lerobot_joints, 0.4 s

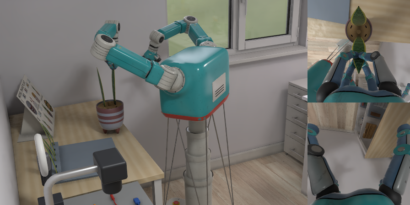R joints 102 71 -81 129 90 -73 64, 419 -195 256, 35 9 -93, 89 27 37, 126, tips 0 -94 107, 94 0 109, 0 95 109, -95 0 109. L joints 116 59 -79 103 119 -97 -101, 406 168 367, 4 5 -100, 99 16 5, 1, tips 0 9 121, 8 0 122, 0 -6 122, -5 0 123. Torso joints 434. Base. Camera -779 1820 920, 47 -81 -35, -88 -48 -5
{"right_j1.pos": 101.8, "right_j2.pos": 71.4, "right_j3.pos": -81.4, "right_j4.pos": 128.9, "right_j5.pos": 89.5, "right_j6.pos": -73.2, "right_j7.pos": 64.4, "right_grip.pos": 100, "right_thumb_x.pos": 0.0, "right_thumb_y.pos": -94.4, "right_thumb_z.pos": 107.5, "right_index_x.pos": 94.0, "right_index_y.pos": 0.0, "right_index_z.pos": 109.4, "right_middle_x.pos": 0.0, "right_middle_y.pos": 95.4, "right_middle_z.pos": 108.7, "right_ring_x.pos": -95.4, "right_ring_y.pos": 0.0, "right_ring_z.pos": 108.7, "left_j1.pos": 116.5, "left_j2.pos": 58.5, "left_j3.pos": -79.4, "left_j4.pos": 102.6, "left_j5.pos": 118.6, "left_j6.pos": -97.1, "left_j7.pos": -101.4, "left_grip.pos": 1, "left_thumb_x.pos": 0.0, "left_thumb_y.pos": 8.5, "left_thumb_z.pos": 121.4, "left_index_x.pos": 8.1, "left_index_y.pos": 0.0, "left_index_z.pos": 122.1, "left_middle_x.pos": 0.0, "left_middle_y.pos": -5.8, "left_middle_z.pos": 122.0, "left_ring_x.pos": -5.2, "left_ring_y.pos": 0.0, "left_ring_z.pos": 122.6, "t1.pos": 434.3, "forward.pos": 0.0, "left.pos": 0.0, "turn_left.pos": 0.0}

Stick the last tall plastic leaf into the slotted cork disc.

{"right_j1.pos": 101.8, "right_j2.pos": 71.5, "right_j3.pos": -81.3, "right_j4.pos": 128.9, "right_j5.pos": 89.5, "right_j6.pos": -73.2, "right_j7.pos": 64.4, "right_grip.pos": 100, "right_thumb_x.pos": 0.0, "right_thumb_y.pos": -94.9, "right_thumb_z.pos": 107.6, "right_index_x.pos": 95.4, "right_index_y.pos": 0.0, "right_index_z.pos": 108.4, "right_middle_x.pos": 0.0, "right_middle_y.pos": 94.9, "right_middle_z.pos": 108.8, "right_ring_x.pos": -94.9, "right_ring_y.pos": 0.0, "right_ring_z.pos": 108.3, "left_j1.pos": 116.8, "left_j2.pos": 58.4, "left_j3.pos": -79.2, "left_j4.pos": 102.4, "left_j5.pos": 118.9, "left_j6.pos": -97.4, "left_j7.pos": -101.3, "left_grip.pos": 0, "left_thumb_x.pos": -1.0, "left_thumb_y.pos": 1.5, "left_thumb_z.pos": 117.4, "left_index_x.pos": -8.9, "left_index_y.pos": -4.0, "left_index_z.pos": 111.1, "left_middle_x.pos": -4.0, "left_middle_y.pos": 19.2, "left_middle_z.pos": 103.1, "left_ring_x.pos": 22.7, "left_ring_y.pos": -4.0, "left_ring_z.pos": 99.6, "t1.pos": 434.4, "forward.pos": 0.1, "left.pos": 0.0, "turn_left.pos": 0.0}
